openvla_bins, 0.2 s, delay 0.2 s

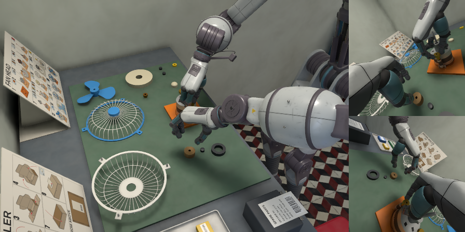R 64 -50 1135, -6 68 73, -58 57 -58, 6, tips 21 39 152, 25 76 153, 8 55 89. L 51 68 1017, -17 66 73, 89 42 -17, 44, tips 21 -26 153, 34 -90 154, 9 -90 154. Base. Camera 844, -2 -73 -68

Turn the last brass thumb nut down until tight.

127 128 128 122 183 188 0 128 128 128 128 127 128 128 128 126 128 128 128 128 128 128 94 128 128 128 128 128 128 128 128 128 128 128 128
